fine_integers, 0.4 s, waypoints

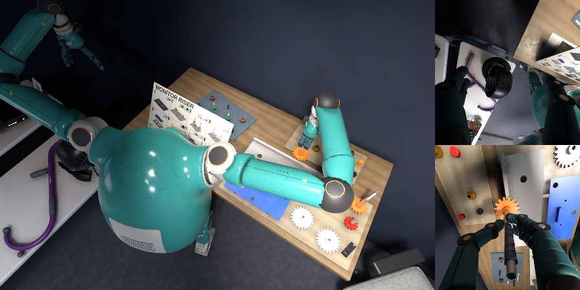R 277 -515 1038, 1 0 -100, -90 44 -1, 3, tips 0 -13 145, 12 5 146, -12 9 147. L 332 409 1217, -1 -1 -100, 0 -100 1, 126, tips 0 75 145, 12 -74 147, -12 -74 147. Base. Camera -321 -329 1876, 51 16 -84, 24 -97 -3
27700,-51456,103833,-16602,26578,-86,315,0,-1308,14516,1152,523,14626,-1151,910,14670,33194,40944,121696,31357,-17,-92,12610,0,7514,14544,1151,-7404,14655,-1152,-7405,14655,0,0,0

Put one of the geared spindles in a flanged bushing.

35203,-38790,104624,-18386,25380,73,0,0,157,13884,1152,-601,14125,-1151,-370,14128,33203,40972,121584,31354,-14,-127,12610,0,7514,14544,1152,-7404,14655,-1151,-7405,14655,-23,-15,-1
